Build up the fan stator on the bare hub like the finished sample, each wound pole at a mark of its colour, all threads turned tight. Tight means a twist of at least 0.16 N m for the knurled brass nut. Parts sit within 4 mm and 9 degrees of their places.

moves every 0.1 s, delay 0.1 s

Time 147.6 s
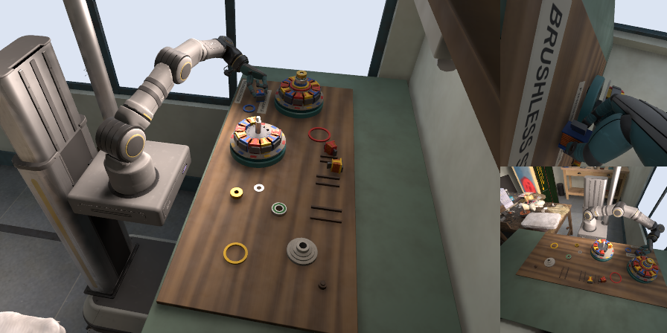C544 R510678528515555418599499517010t514524604i513554605m506538553e446630491

Rt500505499i500495499
Rt500499500i500501500
hold
Rt501498500i501501500
Rt501498500i501502500
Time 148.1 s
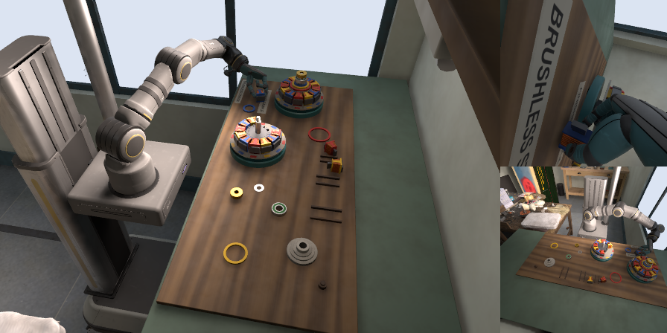C544 R510678528515555418599499517013t513522604i513557605m506538553e446630491

Rt500494500i500505500m500500501
Ri500506500m500499505
hold
Rt499498500m500500505
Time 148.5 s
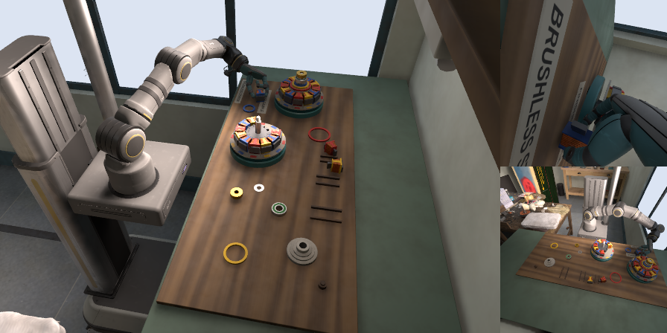C544 R510678528515555418599499517020t513517604i513562605m506537555e446630491

R500497499m500500505
R500487499501500500500
R500475499503502498500t500497500i500503500m500499503
R501466498511507492500
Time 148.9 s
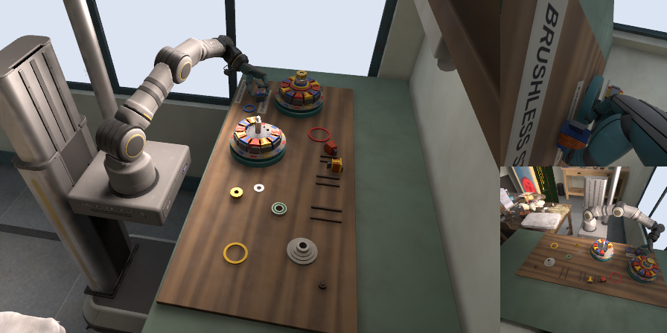C544 R510677528515555418599499517022t513516604i513563605m506537561e446630491

R501465497521513484500
R500474496529519479500
R500483495534524476500
R500491494536527477500
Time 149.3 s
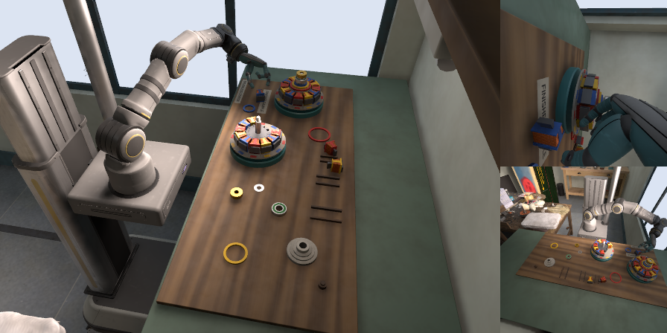C544 R510667528514570430598481501025t513513604i513566605m506536562e444624489

R500494494537530479500
R500495494537532482500
R500496494537534485500
R501496494537535488500
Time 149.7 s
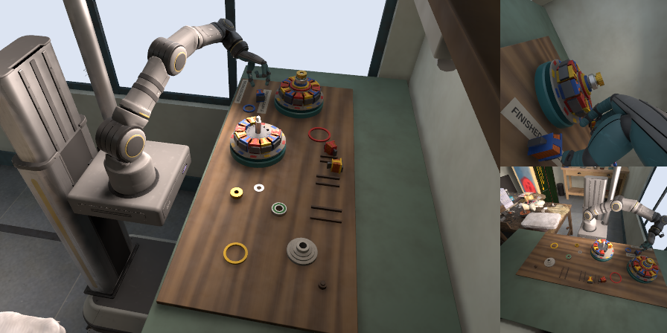C544 R510666528514590458586468460025t513513604i513566605m506536562e444620486

R500496494537536491500
R500496493536537494500
R500497494536537498500e512491483
R501497493536537501500e513490480
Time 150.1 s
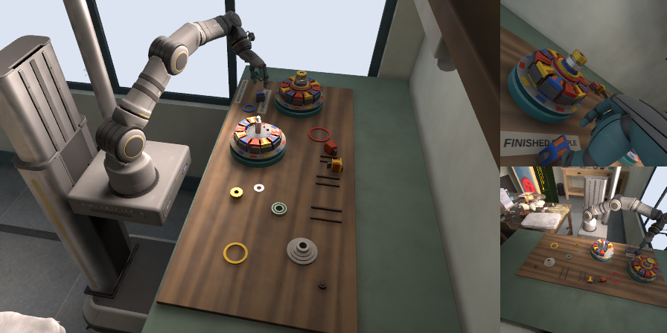C544 R510665527513599491559485421025t513513604i513566605m506536562e446618483

R501498493535535504500
R500501494529529505500
R500505496521521505500
R500506498512512504500
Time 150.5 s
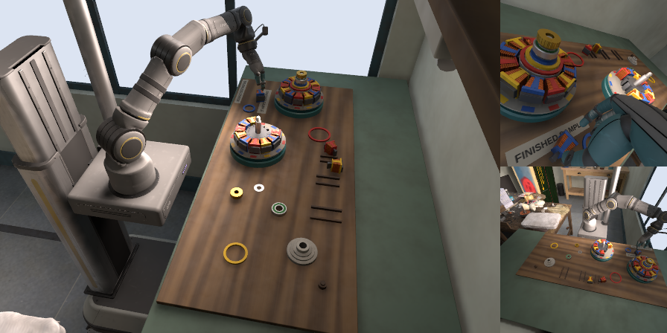C544 R510665526512597522526519405025t513513604i513566605m506536562e449614476

hold
R500501499
hold
hold
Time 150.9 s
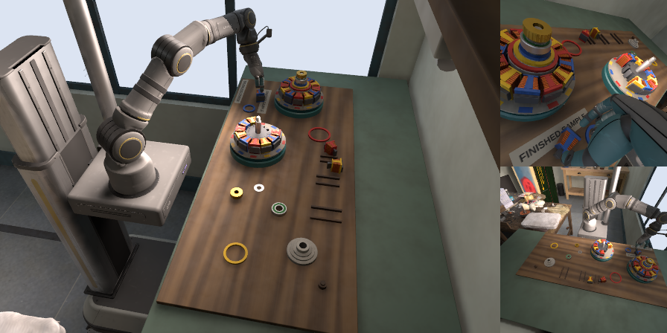C544 R510667527512595529518526405025t513513604i513566605m506536562e450613474

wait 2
R500509499500502500500
R501518498500503500500t500503500i500497500
R501525498t500505500i500495500
R501525498500502500500
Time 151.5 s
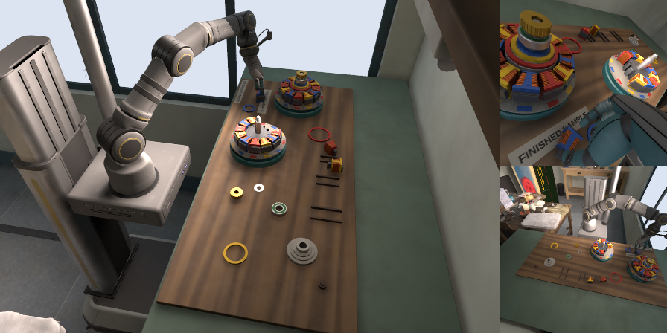C544 R510670526512595528517526405024t513514604i513565605m506536562e450614474

R500518499t500504500i500495500
Rt500503500i500495500
R500503499t500499500i500499500
Rt500506499i500494498m500500499
